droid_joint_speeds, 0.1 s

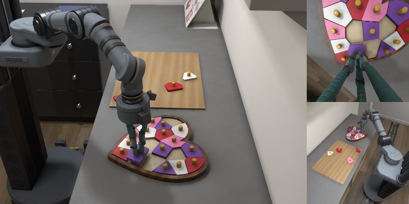R joints 33 13 65 50 -19 74 12, 550 -445 855, 4 1 -100, 98 17 4, 14. Torso joints 755. Base. Camera 671 -1296 1622, -7 83 -56, 100 8 0

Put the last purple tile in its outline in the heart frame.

[0.17, -0.24, 0.29, -0.54, -0.18, 0.46, 0.02, 0.94, -0.001, 0.000, 0.000, 0.00]
